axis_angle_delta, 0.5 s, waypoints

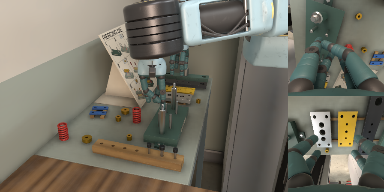R 344 -172 936, 0 0 -100, 1 -100 0, 69, tips 19 -43 131, 19 43 131, -19 43 131, -19 -43 131. L 374 113 928, 0 -1 -100, 96 27 0, 0, tips 19 -21 122, 19 -34 141, -19 -10 139, -19 10 140. Base. Camera 166 850 1273, 28 -87 -40, -95 -30 -1

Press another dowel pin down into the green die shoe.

right position: 0.0 0.0 0.0; gripper: 7.0; thumb: 0.0 0.0 -0.1; index: 0.0 0.0 0.0; middle: 0.0 0.0 0.0; ring: 0.0 -0.1 0.0
left position: 0.9 0.6 -1.1; rotation: 0.72 0.07 0.69 0.1; thumb: 0.0 -0.7 -0.6; index: 0.0 0.9 0.0; middle: 0.0 0.0 0.0; ring: 0.0 0.1 -0.1
base: 0.0 0.0 0.0
